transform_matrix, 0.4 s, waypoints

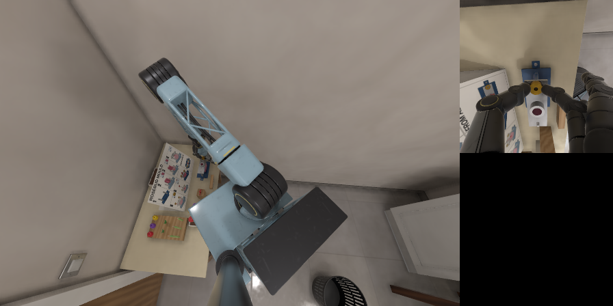R 593 1 110, 0 0 -100, -72 -70 0, 20, tips 0 -23 175, 30 95 177, 0 20 178, -30 103 173. Base. Camera -5 165 1180, 41 -29 -86, -58 -82 0
matrix: 0.698 -0.716 0.002 0.593 -0.716 -0.698 0.004 0.001 -0.002 -0.004 -1.000 0.110; gripper: 0.020; thumb: 0.000 -0.023 0.175; index: 0.030 0.095 0.177; middle: 0.000 0.020 0.178; ring: -0.030 0.103 0.173
base: 0.000 0.000 0.000

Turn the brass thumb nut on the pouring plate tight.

matrix: 0.529 -0.849 0.002 0.594 -0.849 -0.529 0.004 0.002 -0.002 -0.003 -1.000 0.110; gripper: 0.005; thumb: 0.000 -0.007 0.169; middle: 0.000 -0.005 0.167; ring: -0.030 0.108 0.169
